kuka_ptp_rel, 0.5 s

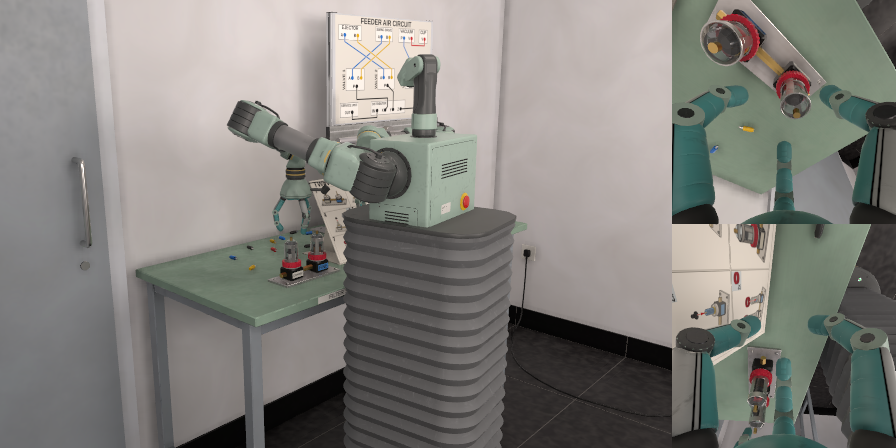R joints 95 62 -90 130 -122 112 62, 375 -278 174, 0 0 -100, -86 50 0, 53, tips 0 -34 147, 30 17 147, -30 17 146. L joints 112 12 -115 103 -95 79 -144, 446 12 168, 0 0 -100, -91 41 0, 78, tips 0 47 147, 40 -24 146, -41 -23 147. Torso joints 381. Base. Camera -776 1480 632, 57 -79 -23, -81 -59 0

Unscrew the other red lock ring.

R: PTP_REL {A1 0.06, A2 -0.29, A3 0.04, A4 0.12, A5 -0.03, A6 0.16, A7 0.33}
R: GRIP(53.2)
L: PTP_REL {A1 -2.57, A2 -9.32, A3 1.51, A4 -6.80, A5 0.04, A6 -0.10, A7 -0.34}
L: GRIP(78.0)
